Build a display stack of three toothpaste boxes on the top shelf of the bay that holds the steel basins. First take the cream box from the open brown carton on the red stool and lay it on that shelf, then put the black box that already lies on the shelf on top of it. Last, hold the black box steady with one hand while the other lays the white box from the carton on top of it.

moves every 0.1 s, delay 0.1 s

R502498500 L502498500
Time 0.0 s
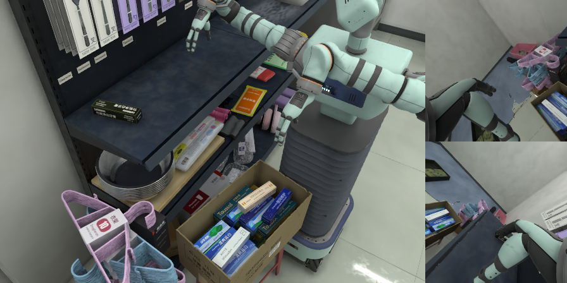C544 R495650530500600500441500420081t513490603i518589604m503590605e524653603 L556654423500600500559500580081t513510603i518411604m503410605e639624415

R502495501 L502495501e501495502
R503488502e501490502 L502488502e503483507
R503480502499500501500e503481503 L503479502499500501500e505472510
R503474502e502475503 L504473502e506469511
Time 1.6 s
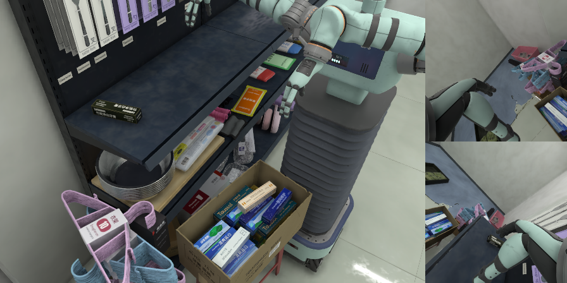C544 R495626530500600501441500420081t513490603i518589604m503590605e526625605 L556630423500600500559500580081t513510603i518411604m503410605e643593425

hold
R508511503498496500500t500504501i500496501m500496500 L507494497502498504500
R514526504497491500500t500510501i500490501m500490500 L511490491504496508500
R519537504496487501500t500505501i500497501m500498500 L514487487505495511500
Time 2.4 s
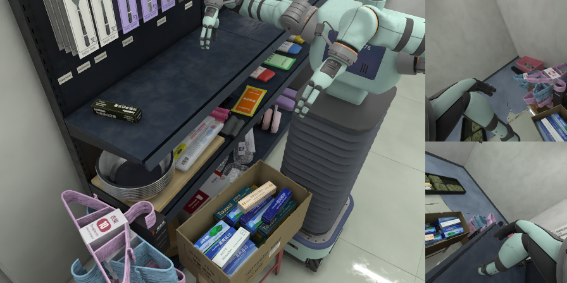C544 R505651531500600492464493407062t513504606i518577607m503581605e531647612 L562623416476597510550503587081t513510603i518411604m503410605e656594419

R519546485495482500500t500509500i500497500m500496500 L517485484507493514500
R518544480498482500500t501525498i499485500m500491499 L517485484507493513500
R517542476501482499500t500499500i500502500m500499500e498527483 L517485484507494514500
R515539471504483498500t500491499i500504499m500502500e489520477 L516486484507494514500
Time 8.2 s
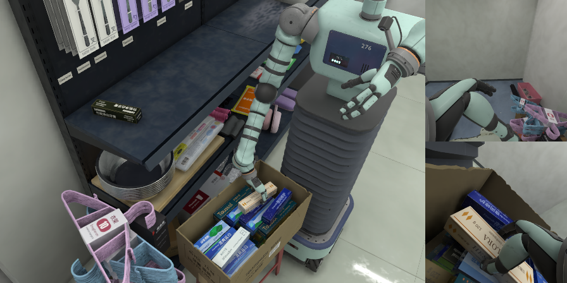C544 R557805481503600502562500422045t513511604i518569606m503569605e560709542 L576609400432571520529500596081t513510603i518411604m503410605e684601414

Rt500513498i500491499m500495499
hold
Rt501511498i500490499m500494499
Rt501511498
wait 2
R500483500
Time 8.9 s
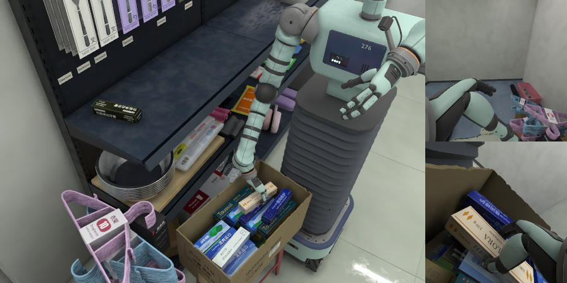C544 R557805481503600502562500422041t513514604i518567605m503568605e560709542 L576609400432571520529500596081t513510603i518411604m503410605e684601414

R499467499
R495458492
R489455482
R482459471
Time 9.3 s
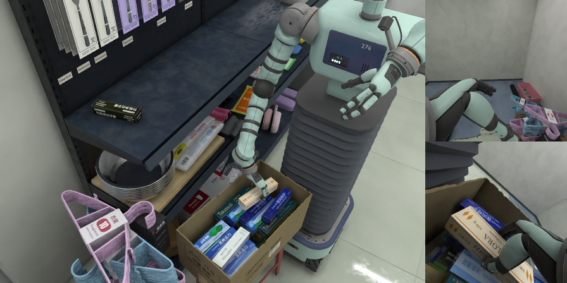C544 R555794479503600502562500421041t513514604i518567605m503568605e558710551 L576609400432571520529500596081t513510603i518411604m503410605e684601414

R478465464
R476465465500500499500
R476462469501500499500
R476458475502501499500
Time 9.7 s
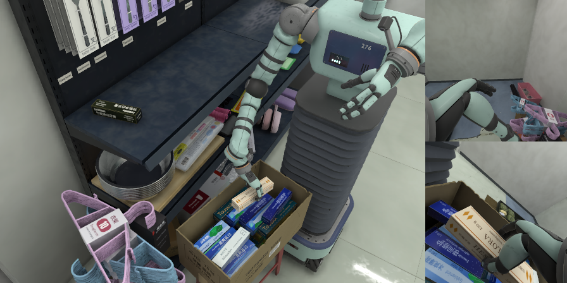C544 R546778465503600503562500422041t513514604i518567605m503568605e550706544 L576609400432571520529500596081t513510603i518411604m503410605e684601414

R475454480503502499500
R475452483504503498500
R476452486504503498500e481483484
R477451490504503498500
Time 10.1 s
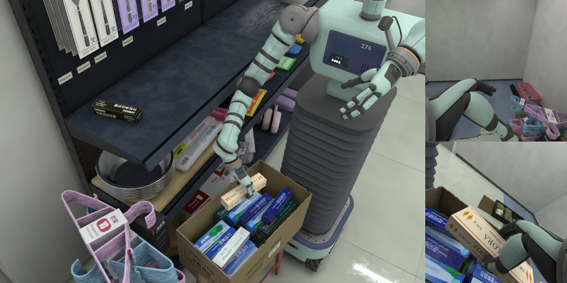C544 R535759455505600507560503420041t513514604i518567605m503568605e540699536 L576609400432571520529500596081t513510603i518411604m503410605e684601414

R477449494504503499500
R478449498504505499500
R480450503503508499500
R481450508502513499500
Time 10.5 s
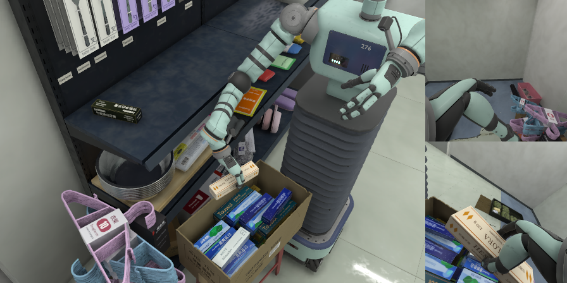C544 R525737452508599513555507417041t513514604i518567605m503568605e531690533 L576609400432571520529500596081t513510603i518411604m503410605e684601414

R482450511501517500500
R483451515501518501500
R484453519501519500500
R485457523500519500500e485486525
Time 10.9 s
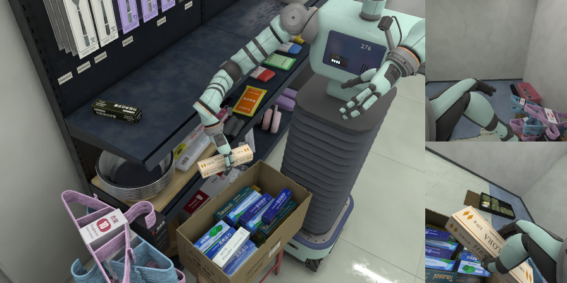C544 R517716456511599513534509406041t513514604i518567605m503568605e522683541 L576609400432571520529500596081t513510603i518411604m503410605e684601414

R484460526500519501500e487486527
R484466528501519501500
R484470530501519501500
R485477529500518501500
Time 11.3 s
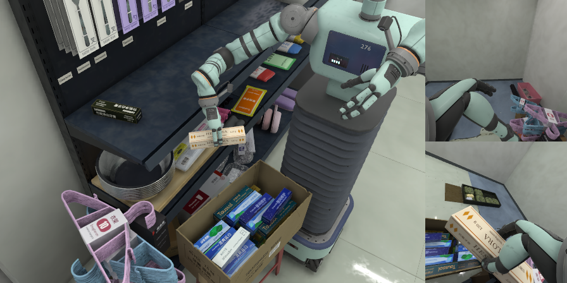C544 R510699467513599510506509401041t513514604i518567605m503568605e515676554 L576609400432571520529500596081t513510603i518411604m503410605e684601414

R486483528499518502500
R487486529499518502500e501492530
R487488531499518502500e503492530
R486490532500518503500e504491531
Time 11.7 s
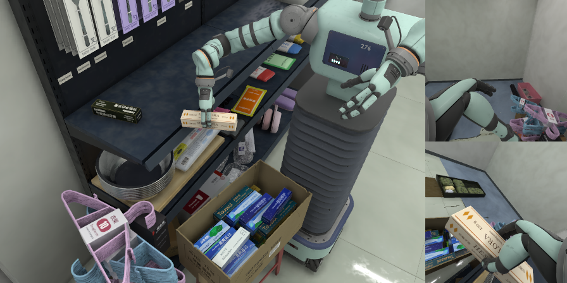C544 R503691480512599505477508403041t513514604i518567605m503568605e514671568 L576609400432571520529500596081t513510603i518411604m503410605e684601414

R485492534500519503500
R485494535500519503500
R486496535499518503500
R486496534499518503500e512495527
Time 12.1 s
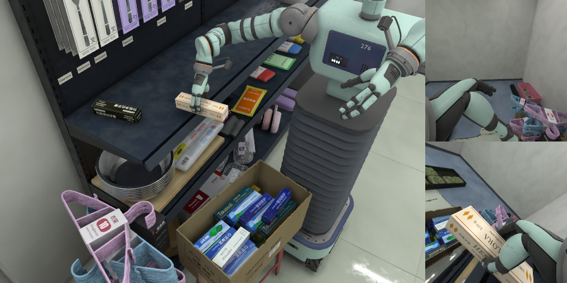C544 R496688494509600501450505413041t513514604i518567605m503568605e517667583 L576609400432571520529500596081t513510603i518411604m503410605e684601414

R486496534500519502500e512497524
R486497534500519502500
R486499534500517503500
R486503533500513503500
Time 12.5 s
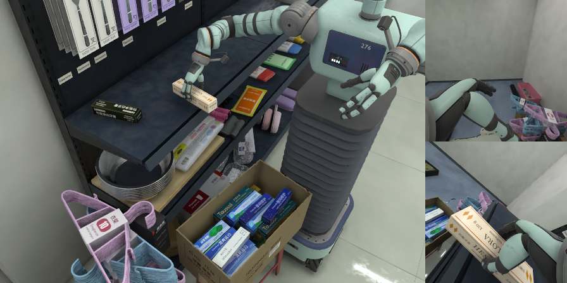C544 R489688509505600497428502431041t513514604i518567605m503568605e523665595 L576609400432571520529500596081t513510603i518411604m503410605e684601414

R488507530500508501500
R490509524
R493508518
R497504510
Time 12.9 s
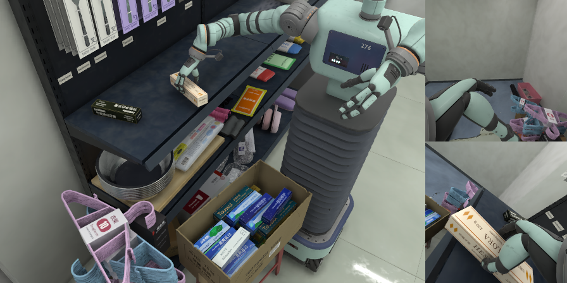C544 R482691523503600496419500441041t513514604i518567605m503568605e531668603 L576609401432571520529500596081t513510603i518411604m503410605e684601414

hold
hold
hold
hold
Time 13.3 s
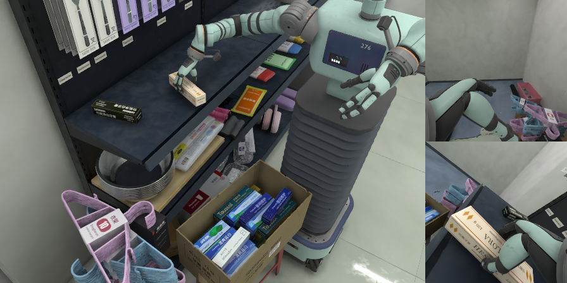C544 R482692524503600496420500441041t513514604i518567605m503568605e531668604 L576609400432571520529500596081t513510603i518411604m503410605e684601414

hold
R502498500
hold
R502497500
R502497500
hold
R502499500500501501500
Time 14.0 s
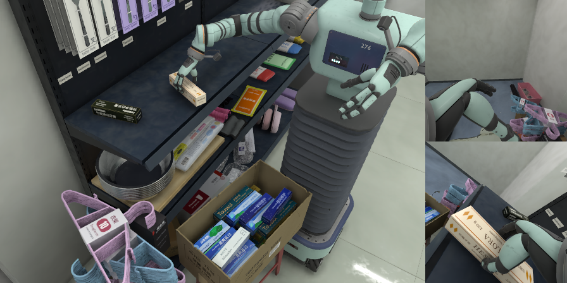C544 R482692524503600496420500441041t513514604i518567605m503568605e531668604 L576609400432571520529500596081t513510603i518411604m503410605e684601414

R502507500e503509497
R501515499501500501500e505514496
R501515499501500501500
R501510500
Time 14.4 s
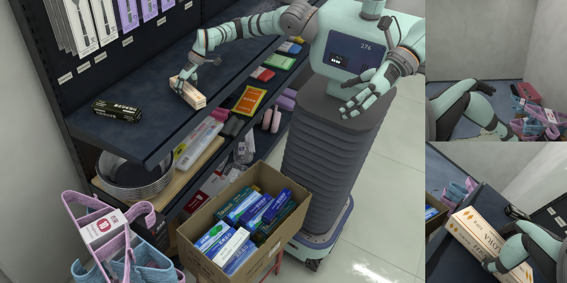C544 R482697524502600497419500441041t513514604i518567605m503568605e533672603 L576609400432571520529500596081t513510603i518411604m503410605e684601414

R502505500
hold
hold
hold
Rt502509499i499494499m500497500
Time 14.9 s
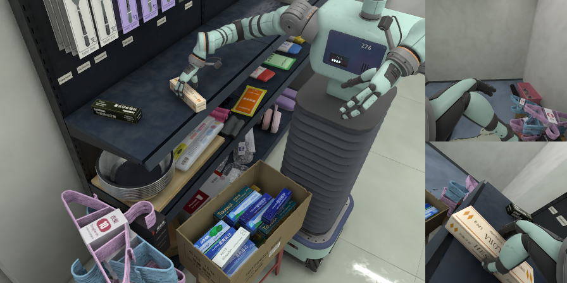C544 R482699524501600497419499441040t513514604i518567605m503568605e533673603 L576609400432571520529500596081t513510603i518411604m503410605e684601414

Rt501503500i500498500m500499500
Rt500499500i500501500m500501500
Rt500499500i500501500m500501500
Rt500498500i500502500m500502500
Rt500498500i500502500m500503500
R501499501t500493500i500506500m500506500
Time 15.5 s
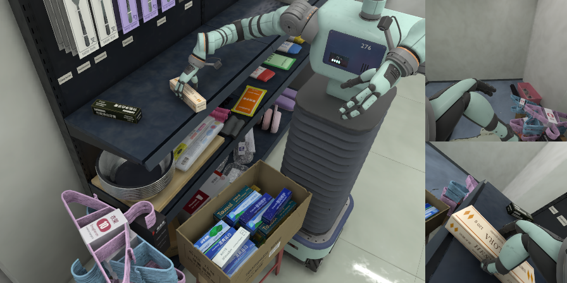C544 R482699524501600497419500441044t513512604i518569605m503569605e534674602 L576609400432571520529500596081t513510603i518411604m503410605e684601414

Rt500488500i500510500m500510500
Rt500490500i500508500m500507500
hold
hold
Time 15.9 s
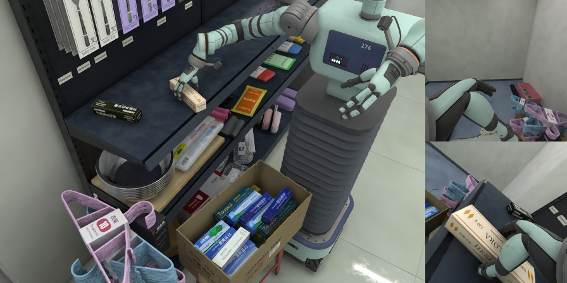C544 R482700524501600497419500441063t513503604i518578605m503578605e534674603 L576609400432571520529500596081t513510603i518411604m503410605e684601414

hold
R501496500
R502484499
R502471496501500501500
R496464493502498502500
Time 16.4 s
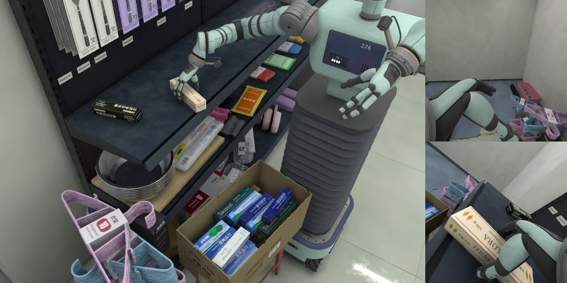C544 R482697524501600497419500441065t513501604i518579605m503578605e533672603 L576609400432571520529500596081t513510603i518411604m503410605e684601414

R487465490503495504500
R474478489505492507500e481489483
R463492488506489509500
R460499487507488510500
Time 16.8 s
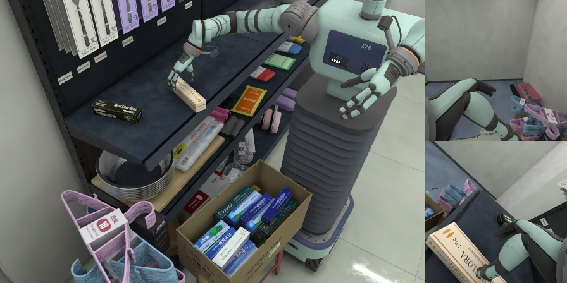C544 R476685520495600503423498436065t513501604i518579605m503578605e524663598 L576609400432571520529500596081t513510603i518411604m503410605e684601414

R461501488508487511500
R462501487507487512500
R463500485507487512500
R462500483507487511500
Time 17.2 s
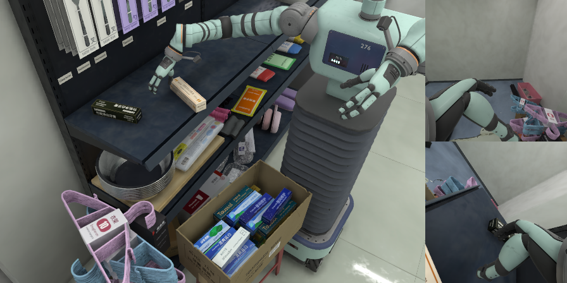C544 R457685514479597511438495422065t513501604i518579605m503578605e518663588 L576609400432571520529500596081t513510603i518411604m503410605e684601414

R460501481507487511500
R459502478507488512500
R460502477507488512500
R464501479507489510500
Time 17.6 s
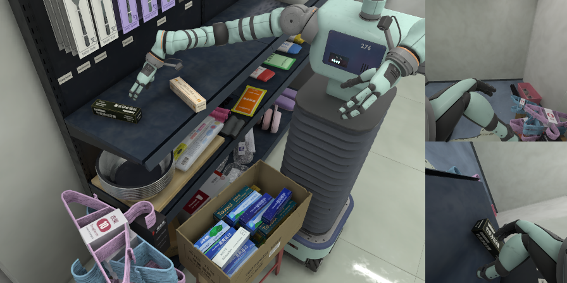C544 R439686506462591516454496411065t513501604i518579605m503578605e512663573 L576609400432571520528500596081t513510603i518411604m503410605e684601414

R469501481506491508500
R477500485504493507500
R486500489503495506500
R494500495501497504500
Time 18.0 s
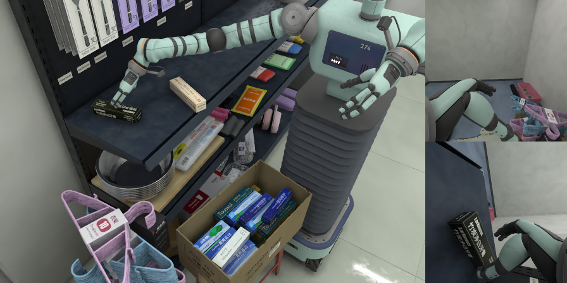C544 R424687498449585517467500406065t513500604i518579605m503578605e508661557 L576609400432571520529500596081t513510603i518411604m503410605e684601414

hold
R501498500
R501498500500500500500
hold
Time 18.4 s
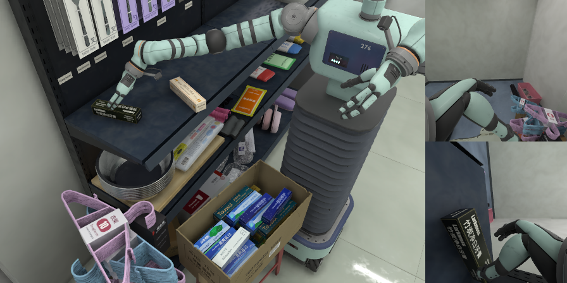C544 R421687497446583517470500405065t513500604i518579605m503578605e508660555 L576609401432571520529500596081t513510603i518411604m503410605e684601414

R502499500
R501506499
R499514499500499500500
R497518501
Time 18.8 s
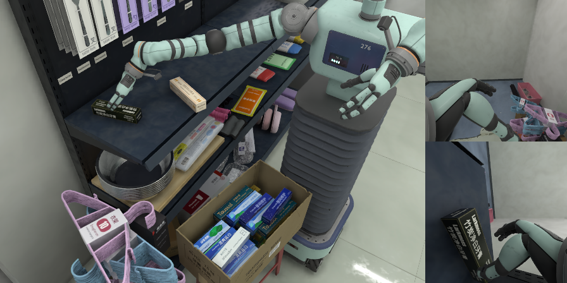C544 R421688496446583517470500405065t513500604i518579605m503578605e508661554 L576609400432571520529500596081t513510603i518411604m503410605e684601414

R496518502
R497515502
R498510502
R500505502
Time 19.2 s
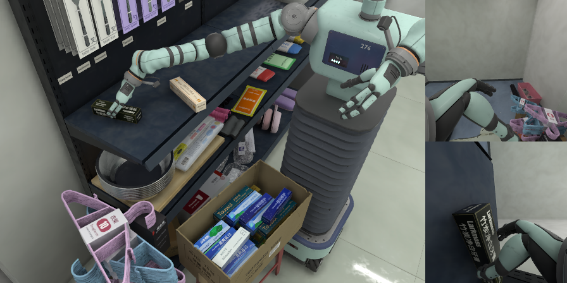C544 R419697497446583516471500404065t513500604i518579605m503578605e509663551 L576609400432571520529500596081t513510603i518411604m503410605e684601414

hold
hold
hold
Rt500507500i500494500m500494500
Rt500513500i500489500m500489500
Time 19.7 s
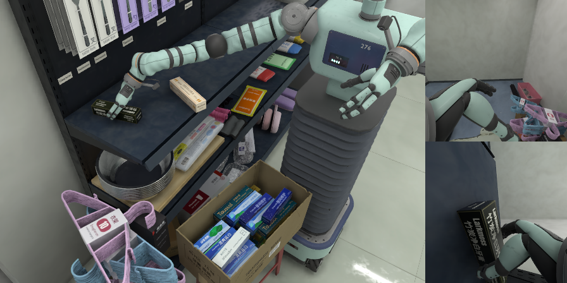C544 R419699497446583516471500404065t513500604i518579605m503578605e509663551 L576609400432571520529500596081t513510603i518411604m503410605e684601414

Rt500513500i500488500m500488500
Rt500512500i500488500m500488500
Rt500502500i500499500m500499500
Rt500505500i500498500m500501500
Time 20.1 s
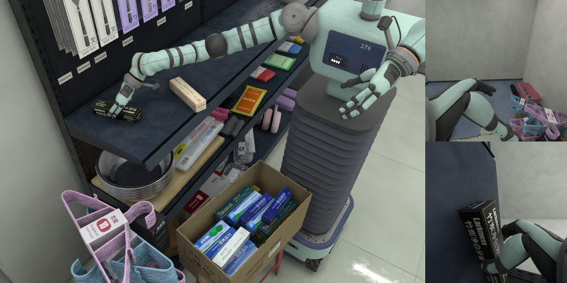C544 R419699497446583516471500404042t513512604i518567605m503567605e509663551 L576609400432571520529500596081t513510603i518411604m503410605e684601414

Rt501510499i500496499m500500499
Ri500494499m500498499
Rt501512498i500491499m500494499
hold
Ri500491499
hold
Rt500512498
R503490500
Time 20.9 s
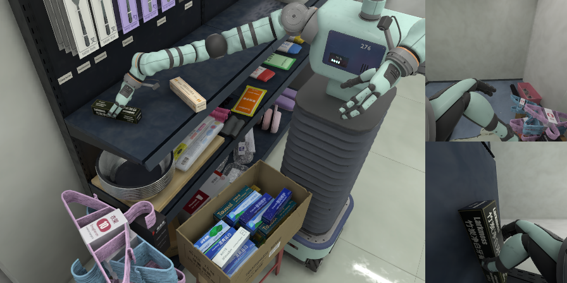C544 R419699497446583516471500404039t513515604i518566605m503566605e509663551 L576609400432571520529500596081t513510603i518411604m503410605e684601414

R504476501
R513469505500503500500
R530469511500509500500
R542474516500513500500e506508538
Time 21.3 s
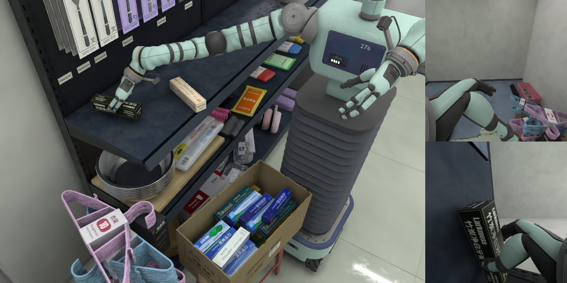C544 R421691498447583518469500405039t513515604i518565605m503566605e509662555 L576609400432571520529500596081t513510603i518411604m503410605e684601414

R547480518500515500500
R548485519500515500500
R549489518500515499500
R550492518500514499500
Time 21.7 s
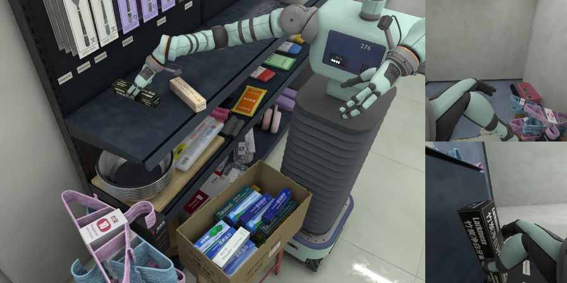C544 R440683505451582528450500413039t513515604i518565605m503566605e512664572 L576609401432571520529500596081t513510603i518411604m503410605e684601414

R550495519500514499500
R549496519500514499500
R549497519501513499500e508507512
R546499518501513500500
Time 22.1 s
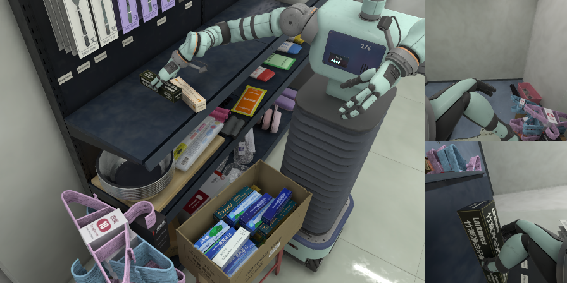C544 R461681514458583537433499426039t513515604i518565605m503566605e516666582 L576609400432571520529500596081t513510603i518411604m503410605e684601414

R540499516500512500500
R533499512500510499500
R525499509501507499500
R516499506501505499500
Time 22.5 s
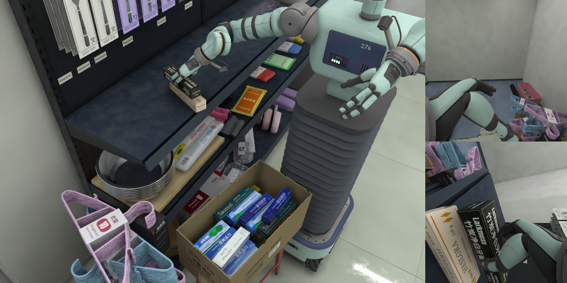C544 R479681521465583543422499438039t513515604i518565605m503566605e519668586 L576609400432571520529500596081t513510603i518411604m503410605e684601414

hold
R502498501
hold
R502498501
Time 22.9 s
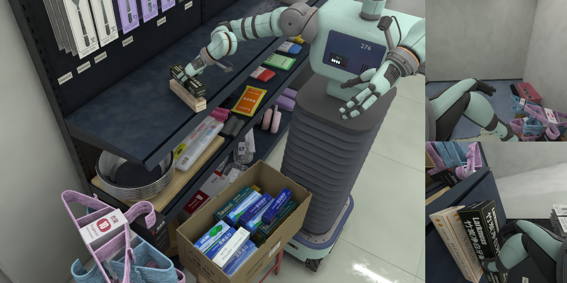C544 R482681522467583545419500441039t513515604i518565605m503566605e519668586 L576609400432571520529500596081t513510603i518411604m503410605e684601414

hold
R501503501
R500512502498500500500
R500516503
R501514502
